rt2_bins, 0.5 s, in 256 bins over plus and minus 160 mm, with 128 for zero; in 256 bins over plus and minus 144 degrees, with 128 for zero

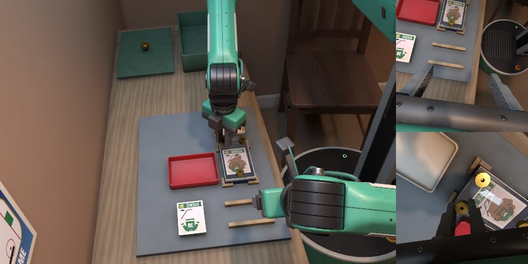R 543 125 854, 0 0 -100, -65 76 -1, 20. L 489 426 985, -3 -61 -79, -100 6 -1, 90. Camera 681 830 1603, -7 -71 -70, -99 15 -6

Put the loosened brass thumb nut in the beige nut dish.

0 128 128 131 128 128 130 254 128 128 128 128 128 128 46
